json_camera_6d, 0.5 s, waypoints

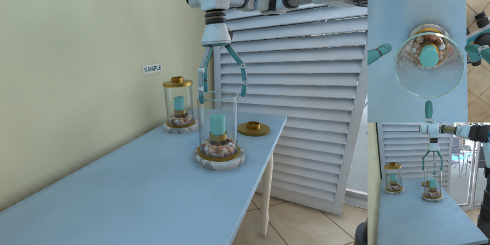R 106 -91 664, 7 94 33, 34 29 -89, 147, tips 0 -81 199, 69 40 200, -69 40 200. Base. Camera 370, -7 -94 -33
{"arm": {"position": [0.106, -0.091, 0.664], "rotation": [0.939, -0.179, 0.295, 0.337, 0.293, -0.895], "gripper": 0.147, "thumb": [0.000, -0.081, 0.199], "index": [0.069, 0.040, 0.200], "middle": [-0.069, 0.040, 0.200]}, "base": [0.000, 0.000, 0.000]}

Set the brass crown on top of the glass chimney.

{"arm": {"position": [0.105, -0.114, 0.656], "rotation": [0.939, -0.180, 0.294, 0.337, 0.293, -0.895], "gripper": 0.149, "thumb": [0.000, -0.081, 0.199], "index": [0.069, 0.040, 0.200], "middle": [-0.070, 0.040, 0.200]}, "base": [0.000, 0.000, 0.000]}
